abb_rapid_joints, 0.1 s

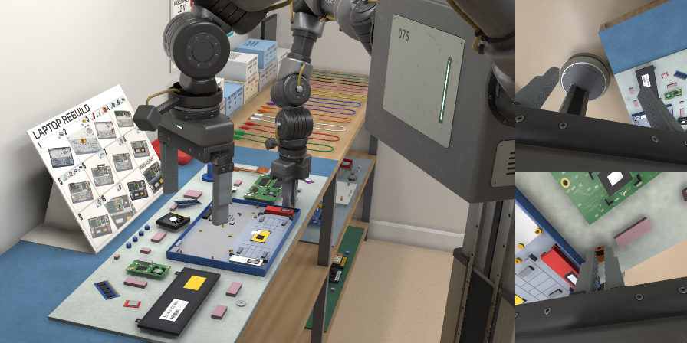R joints 50 96 -122 118 -20 -23 -28, 121 -549 27, 0 0 -100, -84 -55 0, 11. L joints 132 7 -137 100 -43 35 -160, 531 123 371, 0 0 -100, 34 -94 0, 110. Torso joints 842. Base. Camera 742 982 766, -31 -88 -37, -95 31 4
T_ROB_R: MoveAbsJ [50.4,95.6,-122.3,117.6,-20.0,-22.7,-28.3], vmax, fine, tool0;
T_ROB_R: g_MoveTo 10.9;
T_ROB_L: MoveAbsJ [132.1,6.6,-137.0,100.0,-43.5,34.9,-159.8], vmax, fine, tool0;
T_ROB_L: g_MoveTo 110.0;
Set_torso [841.5];
Set_base [0.0,0.0,0.0];

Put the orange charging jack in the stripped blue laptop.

T_ROB_R: MoveAbsJ [51.9,99.1,-118.3,120.3,-25.9,-22.1,-24.7], vmax, fine, tool0;
T_ROB_R: g_MoveTo 0.0;
T_ROB_L: MoveAbsJ [132.2,6.6,-137.0,100.2,-43.5,34.8,-159.7], vmax, fine, tool0;
